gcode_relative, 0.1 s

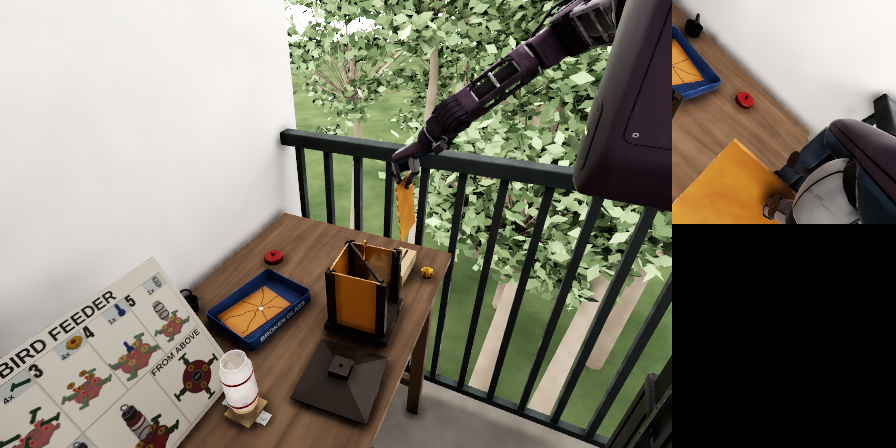R 457 -357 1030, 0 0 -100, 99 10 0, 0, tips 13 32 103, 19 41 105, 5 41 104, -9 35 47, -18 35 43. Base. Camera 131 436 1450, 47 -71 -53, -84 -54 -4

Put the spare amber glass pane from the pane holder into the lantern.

G91 G1 X-3.3 Y11.9 Z8.9 A0.3 B-1.1 C1.0 S0.0
